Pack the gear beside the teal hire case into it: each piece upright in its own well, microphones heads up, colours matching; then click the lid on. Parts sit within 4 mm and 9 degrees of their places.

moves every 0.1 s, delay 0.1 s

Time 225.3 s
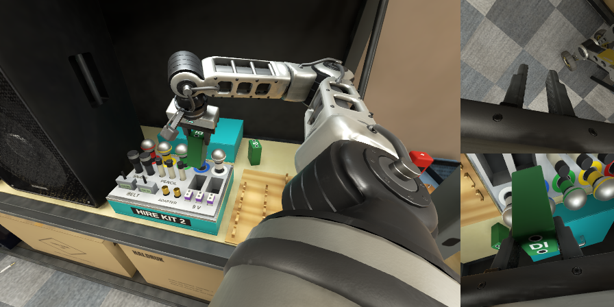C536 R473575357500589545402490520042e544528349 L394577170493597525597500525026e452535109 E442537

R493538496504503491500
R497529499503502493500
R499517500502501495500
R500507499
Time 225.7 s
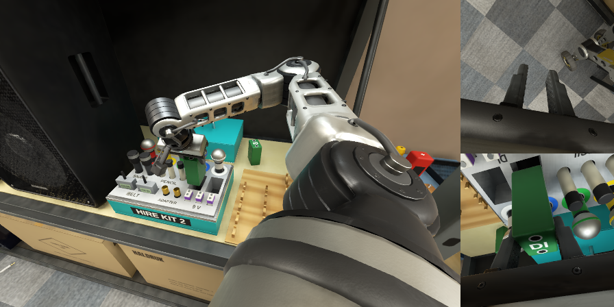C536 R471589356511586549403500523042e533529351 L394577170494597525597500525026e452535109 E442537

hold
hold
hold
R500500500
R500502500
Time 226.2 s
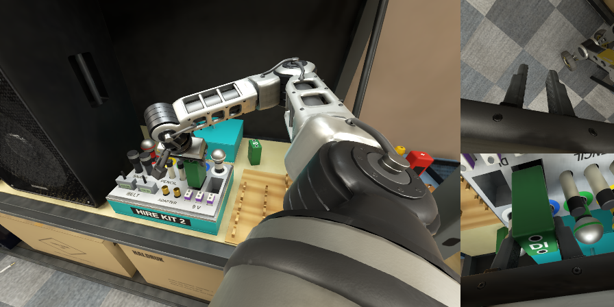C536 R471589356511586549403500523042e533529351 L394577170494597525597500525026e452535109 E442537

R500505499
R500509499
R500517500
R500524500
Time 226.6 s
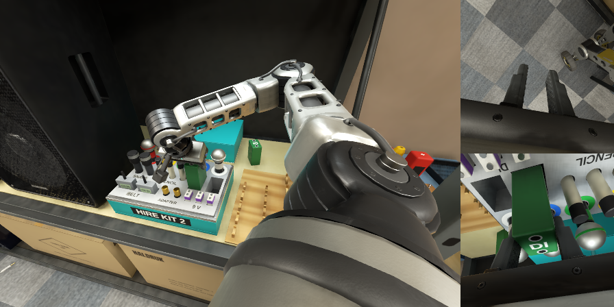C536 R471593356512586549403500523042e532530351 L394577170494597525597500525026e452535109 E442537

R499526499
R499525499
R500518499e496503501
R501509499e497500500
